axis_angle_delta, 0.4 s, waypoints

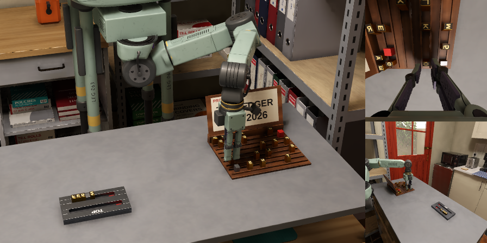R 648 148 50, 0 0 -100, 100 -5 0, 23. Base. Camera 1943 -467 998, -81 29 -51, 34 94 0

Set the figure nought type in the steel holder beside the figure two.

position: 0.0 0.0 -0.9
base: 0.0 0.0 0.0
